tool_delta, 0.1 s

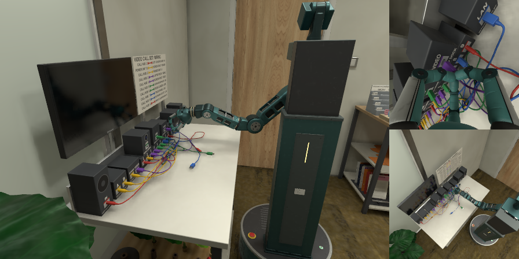R -138 440 1184, -68 73 12, 69 68 -23, 0, tips 0 -5 135, 9 5 138, -9 5 138. Base. Camera 535, 0 35 94, 100 1 0

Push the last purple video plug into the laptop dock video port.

R498500503500500500502t500511492i481489482m519489482 B500500500
